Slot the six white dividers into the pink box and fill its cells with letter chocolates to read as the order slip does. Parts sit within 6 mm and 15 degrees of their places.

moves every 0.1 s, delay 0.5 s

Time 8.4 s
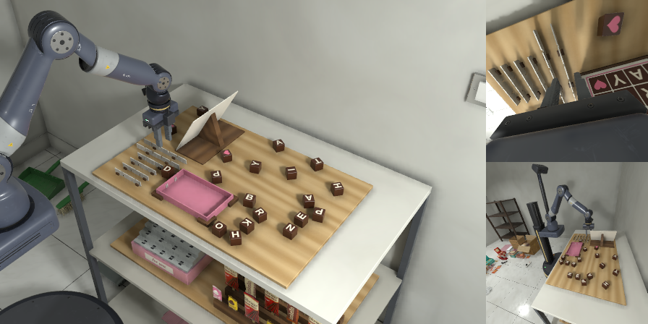C539 R439759591500600500559500581031e388646550

hold
hold
R500500499500500500484
hold
hold
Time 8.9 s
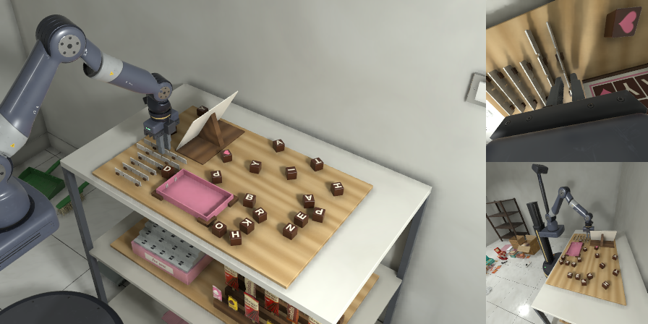C539 R438767591500600500559500581017e390650552

hold
hold
hold
hold
hold
R499494500
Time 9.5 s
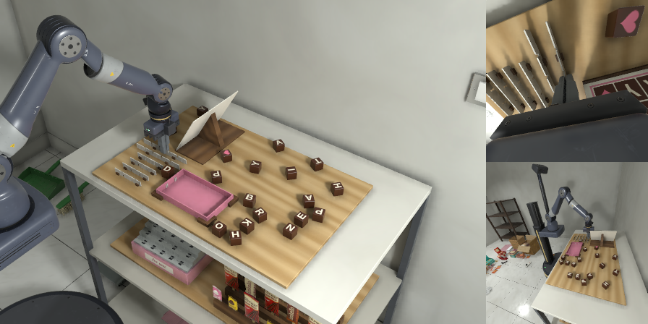C539 R438768591500600500559500581002e391650553

R499488499
R500478494
R502471486
R504474474
R506481462
R509490454
R513496452
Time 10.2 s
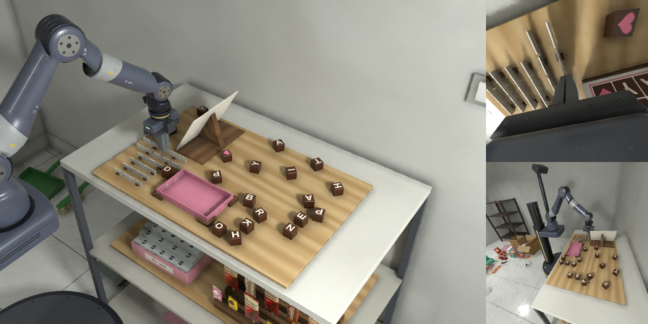C539 R438765591500600500559500581001e390649552

R520500455
R527501459
R532502461
R533502464
R533501469
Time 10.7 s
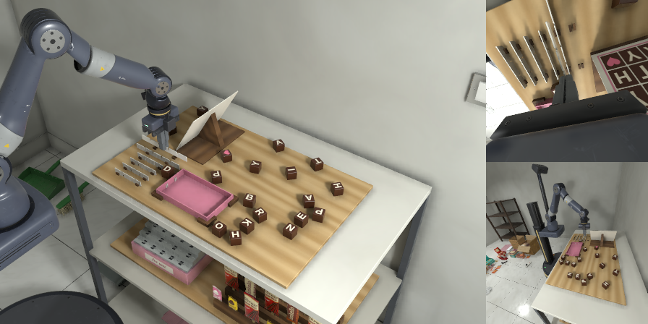C539 R441754575500600500559500581001e386641541

R529501476
R521501483
R513501490
R506500495
hold
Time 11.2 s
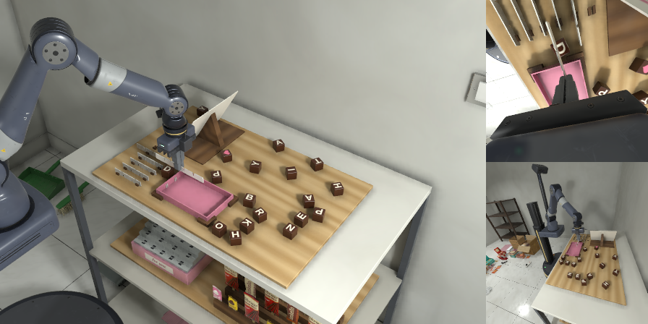C539 R456755553499600500559500581001e394643531

hold
R499499500500500499500
hold
hold
hold
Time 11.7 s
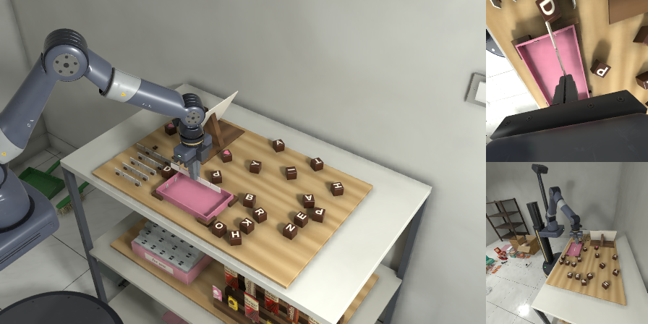C539 R467756545499600500559500581001e400647527

hold
hold
R499499500
hold
hold
R499500500
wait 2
R500501498500500501500
R501504496501500501500
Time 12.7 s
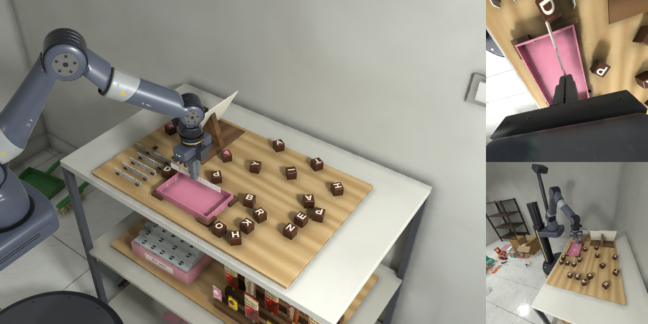C539 R467755545500600500559500581001e400647528

R503507495502500502500
R504509494502500502500
R504509496501500502500
R503508498
R502505498
R502503497
R502501498
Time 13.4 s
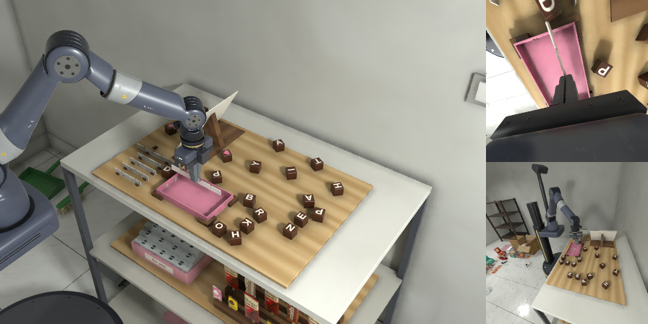C539 R467757544498600501559500581001e402649527

R501501499500501499500
R500502499499501498500
R499503499499500498500
R499505499499500498500
R499506500499500498500
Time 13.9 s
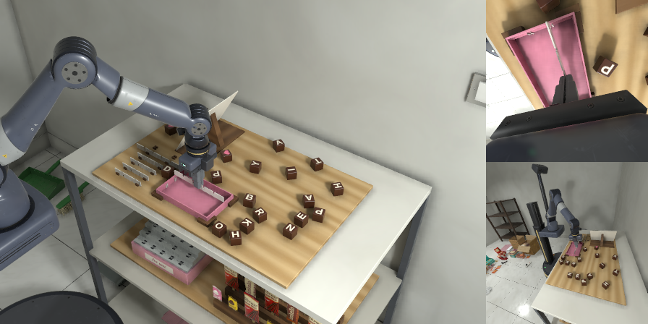C539 R469761542496600502559500581001e405652526

R499507500
R499507501
R498506500
R498504500
R499502500
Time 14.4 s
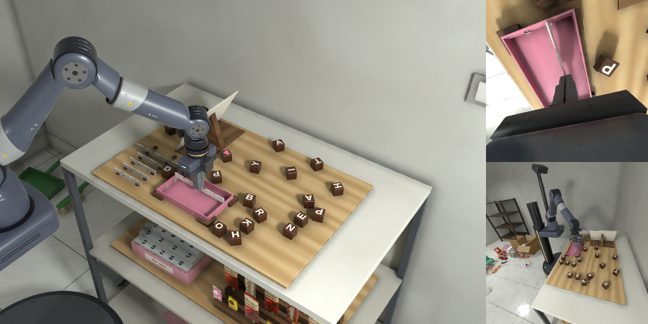C539 R470763542499600501559500581001e405652527

hold
hold
R500500500500500500511
hold
hold
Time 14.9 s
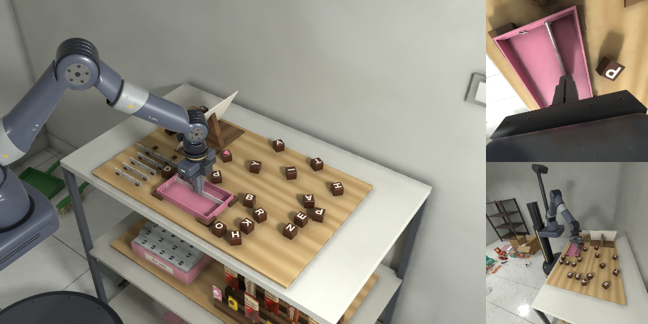C539 R469766542500600500559500581001e406653527

hold
R499496500
R499491500
R497486501
R495481505
R488481513500500500518
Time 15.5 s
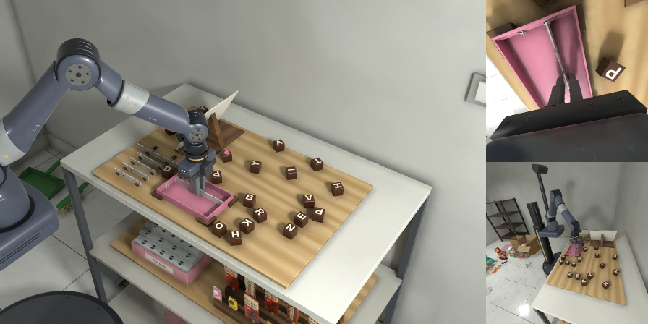C539 R469767543500600500559500581012e406653527

R478487524
R471494531
R468497536
R467499537
R467500537
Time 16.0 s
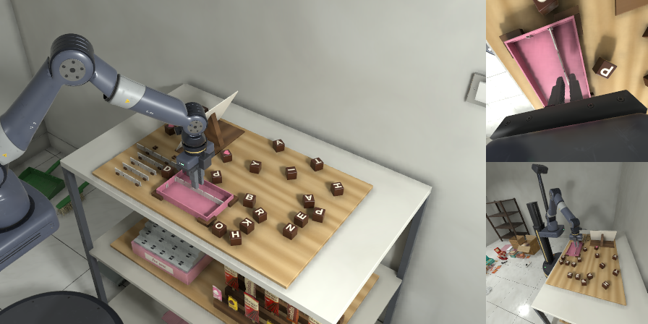C539 R468760544500600500559500581012e404650527

R467501538
R467501537
R469501534
R472501531
R478500525
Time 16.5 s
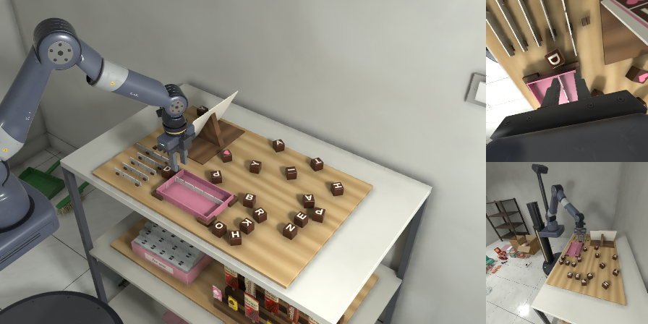C539 R452758562500600500559500581030e394644535

R486500515
R492500508
hold
hold
hold
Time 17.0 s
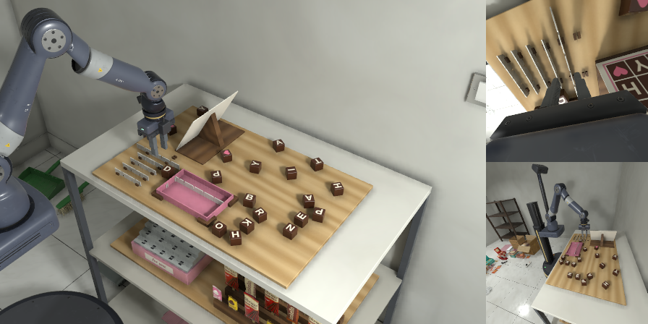C539 R436759581500600500559500581030e386642544

hold
hold
hold
hold
hold
R500503500
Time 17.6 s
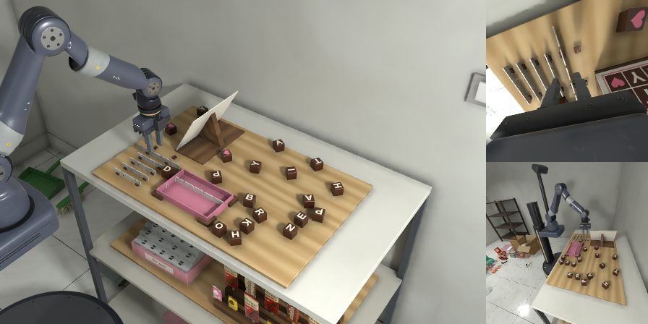C539 R433759584500600500559500581030e384642546

R501508500
R502514500
R502518500499500500486
R501516500
R500510500500500500470
R499505499
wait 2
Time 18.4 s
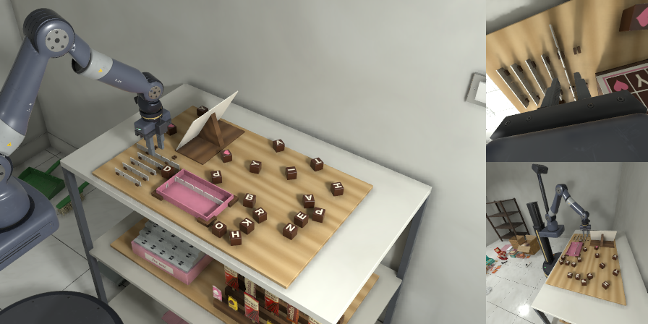C539 R433763585500600500559500581030e386644548

hold
hold
hold
hold
hold
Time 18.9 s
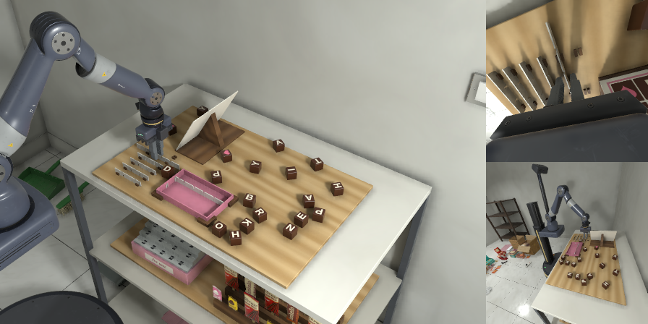C539 R433768585500600499559500581011e388647550

R500493499
R501485498
R504475491
R509470482
R516475469
R523485458
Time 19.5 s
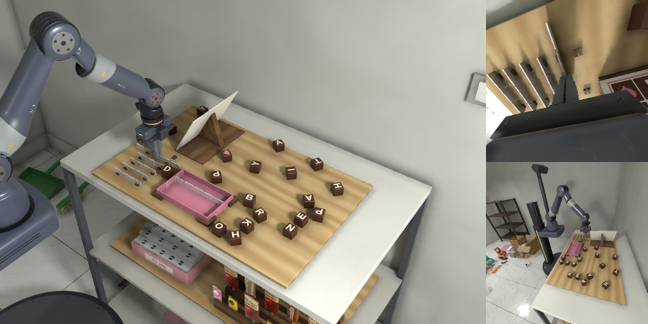C539 R433767585500600499559501581001e388646550

R525494453
R526499451
R526501451
R526501452
R525501455
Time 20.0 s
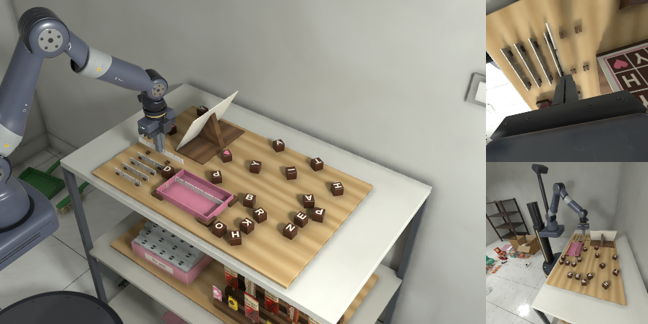C539 R439755575500600500559500581001e385641542

R522501460500500499500
R515500471
R509499482
R504500492
hold
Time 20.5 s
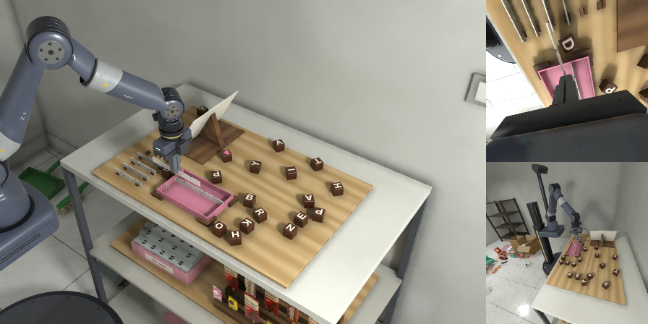C539 R454755549500600500559500581001e392641530

hold
hold
hold
hold
hold
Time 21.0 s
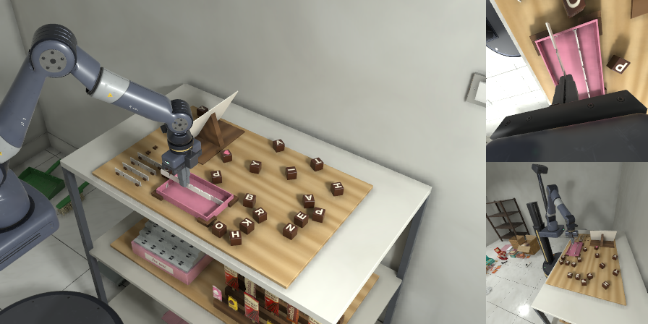C539 R460755537500600500559500581001e396643524

R501502498
R503505497501500501500
R505508496502500502500
R506509495502500503500
R504509496
R503508497
R502505498
R502503498
